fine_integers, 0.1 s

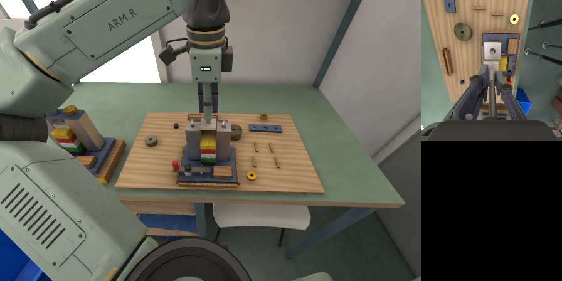R 553 -118 204, 3 -2 -100, -95 32 -4, 13. Base. Head -17 47. Camera 230 -23 454, 66 -21 -73, -30 -95 0
55282,-11806,20422,-18273,25375,-622,1252,0,0,0,-3034,8164

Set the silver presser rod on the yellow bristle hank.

55378,-11836,18222,-18340,25511,-310,1,3,-13,-2,-3032,8164
